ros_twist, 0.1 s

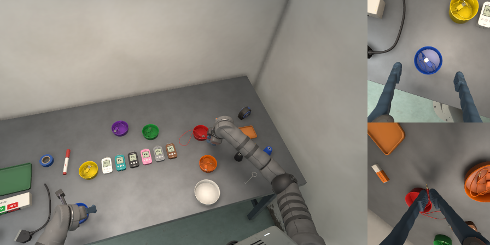R 689 -93 61, 33 8 -94, -91 30 -29, 4. L 351 527 96, 30 17 -94, 30 -95 -7, 124. Camera 19 162 1227, 56 -9 -83, -10 -99 4

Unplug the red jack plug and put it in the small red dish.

right_twist: {linear: {x: 0.020, y: -0.015, z: 0.001}, angular: {x: -0.45, y: -0.12, z: 1.40}}
right_gripper: {position: 0.000}
left_twist: {linear: {x: 0.000, y: 0.000, z: 0.000}, angular: {x: 0.00, y: 0.00, z: 0.00}}
left_gripper: {position: 0.124}
